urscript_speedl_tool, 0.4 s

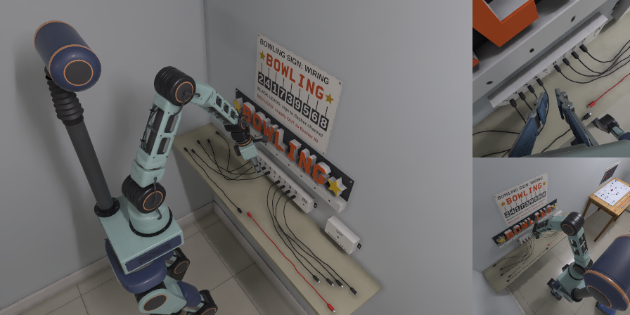R 101 1054 1053, 35 93 8, 20 1 -98, 22. Base. Camera 1205, 0 68 73, 100 -1 0

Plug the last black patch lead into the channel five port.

speedl(in_tool([-0.126, 0.092, -0.011, -0.45, -0.02, 1.14]), a=5)
rq_move(214)
set_base([0.000, 0.000, 0.000])
